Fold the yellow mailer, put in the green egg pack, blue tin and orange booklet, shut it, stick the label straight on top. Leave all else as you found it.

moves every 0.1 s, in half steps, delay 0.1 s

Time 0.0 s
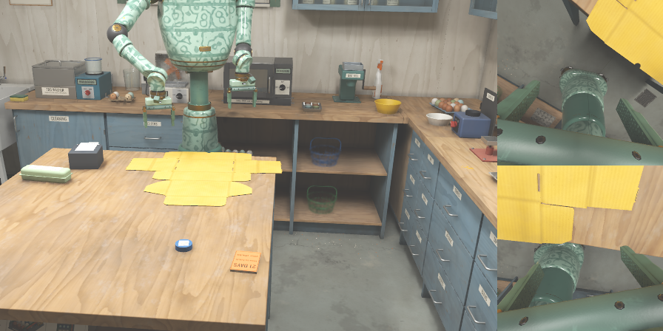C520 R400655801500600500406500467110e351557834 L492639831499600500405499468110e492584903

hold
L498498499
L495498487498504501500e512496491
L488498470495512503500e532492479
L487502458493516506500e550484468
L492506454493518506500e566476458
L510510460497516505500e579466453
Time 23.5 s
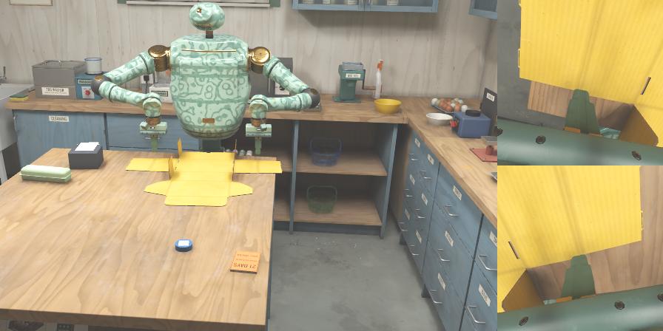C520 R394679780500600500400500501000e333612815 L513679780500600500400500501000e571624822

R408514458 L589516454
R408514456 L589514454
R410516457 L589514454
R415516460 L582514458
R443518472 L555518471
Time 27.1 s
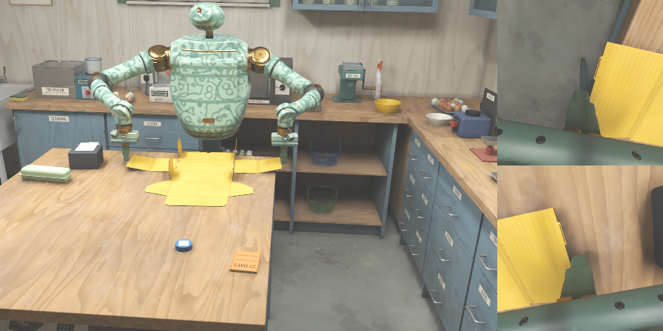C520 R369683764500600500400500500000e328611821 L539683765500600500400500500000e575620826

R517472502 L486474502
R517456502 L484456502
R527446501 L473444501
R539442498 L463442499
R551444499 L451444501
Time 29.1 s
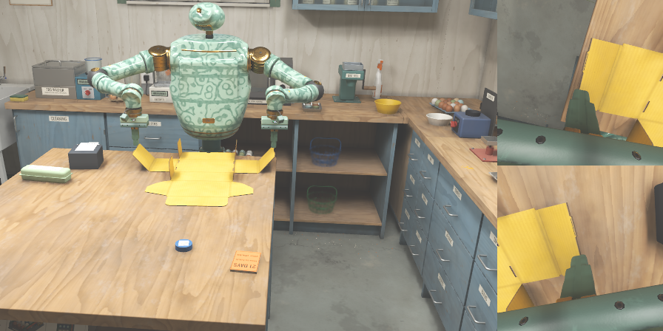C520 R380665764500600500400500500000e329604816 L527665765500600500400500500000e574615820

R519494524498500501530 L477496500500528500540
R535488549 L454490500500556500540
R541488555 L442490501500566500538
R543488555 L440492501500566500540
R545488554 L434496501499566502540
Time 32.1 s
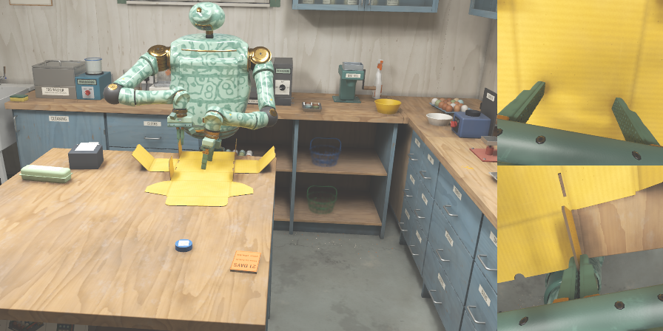C520 R423676801500599488400500500002e350619802 L455687765483598504518499598097e522643806

R498468459508500500500
R498466445510502499500
R499468432513502501500
R501476423513502501500
R500490419513502501507e515492486
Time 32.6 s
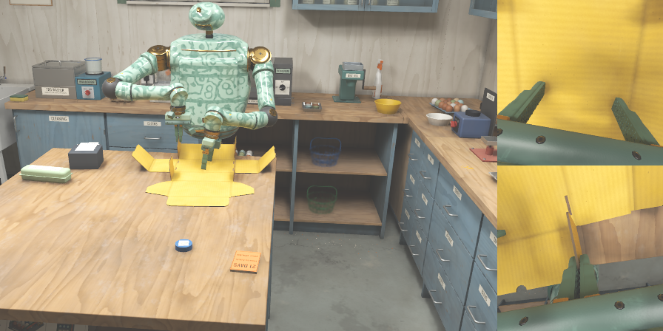C520 R423668790500600501400500499003e350611799 L455687765483598503517500599096e522642805

R499506418512502499500
R500518421512502499500
R499526434508502500500
R499528449506502500500
R499522465
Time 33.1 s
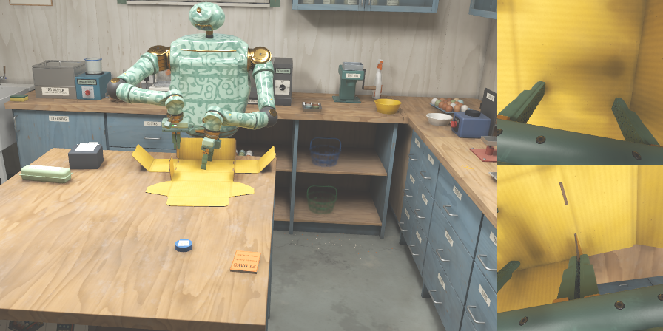C520 R423671772500599514400500499003e356611795 L455687765483598503517500599096e522643805

R499514480
hold
R500504494
hold
hold
R499502498498500501527
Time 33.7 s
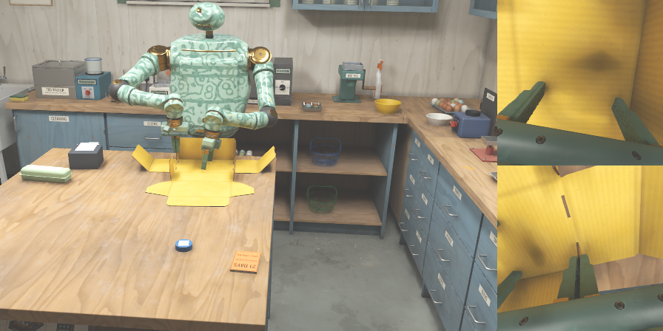C520 R423673768500599514400500500003e359613794 L455687765483598503517499599096e522643805

hold
hold
hold
hold
hold
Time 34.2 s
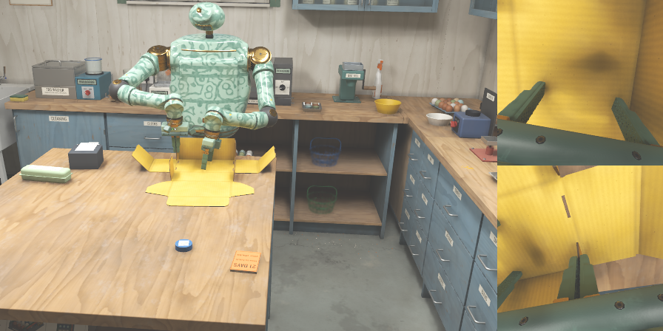C520 R423673768500599514400500500003e359613794 L455687765483598503517499599096e522643805

hold
hold
R500500492
R499504455
R499506416496498499500
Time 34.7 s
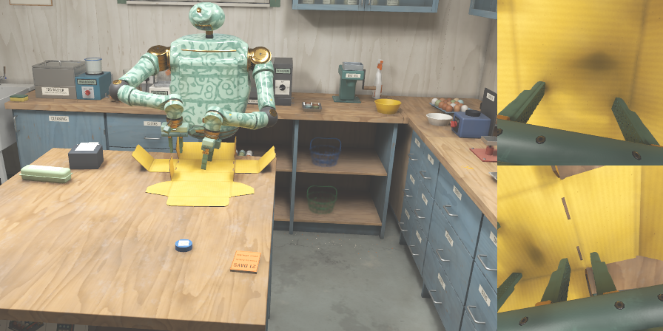C520 R423674767500599514400500500030e359613794 L455687765483598503517500599096e522643805

R498508399
R496508398494500500500
R495508396494500500500
R497506395494498500500
R499506403494498502500
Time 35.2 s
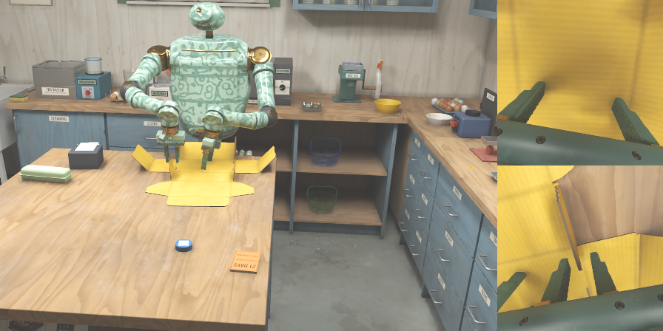C520 R422675743500599511400500499030e372613789 L455687765483598503517499599096e522643805

R500508411494500502500
R499506434494500500500
R502502468
R503500489
hold
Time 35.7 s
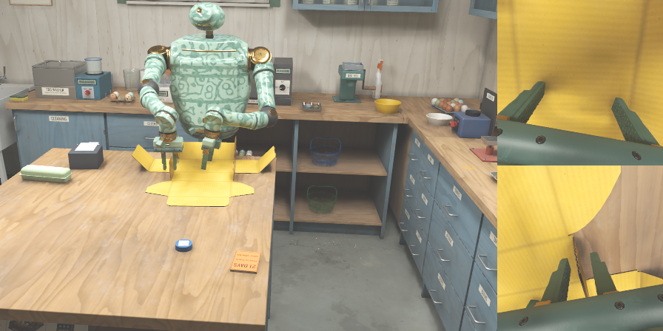C520 R422677725500600508400500498030e392610785 L455687765483598504517499599096e522643805

hold
hold
R499502498500500500470
hold
R500500500
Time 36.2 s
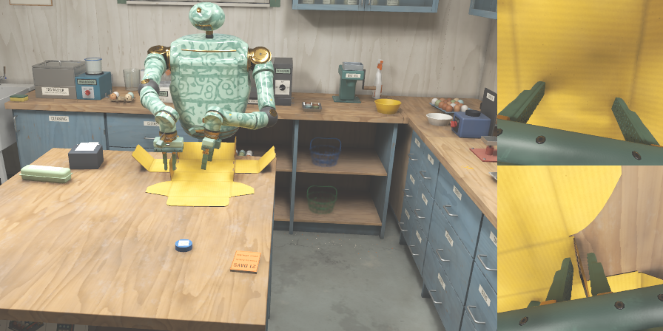C520 R423677724500600507400500498007e393610785 L455687765483598504517499599096e522643805

hold
hold
hold
R496498499499500502507
R498496501
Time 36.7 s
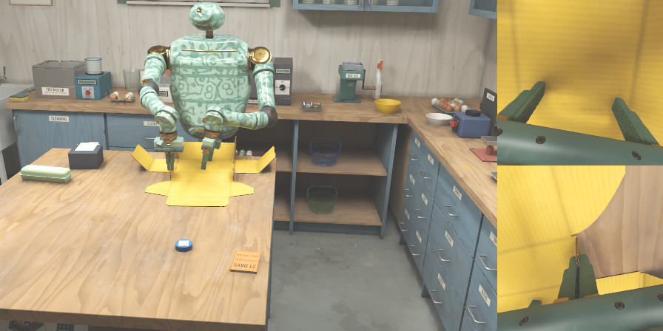C520 R423677724501600507400501498002e392610785 L455687765483598504517499599096e522643805

R499490504497500503500
R499484513494500502500
R498474523492500500500
R497468536490500501500
R498466548486500502500
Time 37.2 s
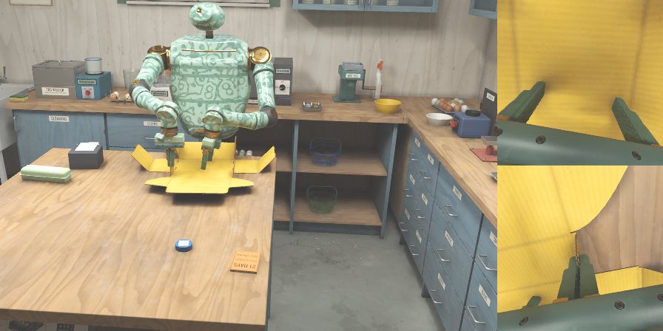C520 R423673728500600499400500499003e382611786 L455687765483598504518499598096e522643805

R499468560484498500500
R500478570482498501500
R501490574482498501500
R501506576484498500500
R500518572485498500500
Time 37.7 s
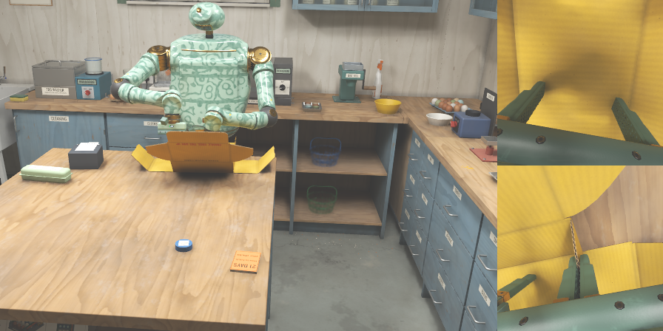C520 R423667742500598480400500499003e361611792 L455687765483598504518499598096e522643805

R500528564488498501500
R501534549492500500500
R501532535
R500526523
R501518510
